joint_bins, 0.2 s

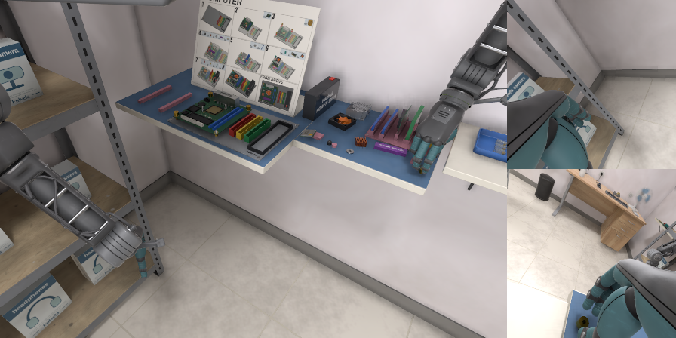R joints 51 75 -105 66 122 -74 -163, 248 -585 911, 0 0 -100, -75 66 0, 23, tips 15 28 124, 24 66 126, 6 66 125, -10 40 66. L joints -9 7 -83 44 -48 -63 145, 75 111 632, -1 0 -100, -88 -48 1, 96, tips 15 12 123, 21 -106 124, 4 -106 125, -13 -107 122. Torso joints 577. Camera -371 -267 1364, 76 11 -64, 15 -99 0

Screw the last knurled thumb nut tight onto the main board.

123 122 128 120 131 130 124 61 128 128 128 128 128 128 128 128 128 128 128 128 128 128 128 128 128 128 128 255 128 128 128 128 128 128 128 128 128 128 128 128 128
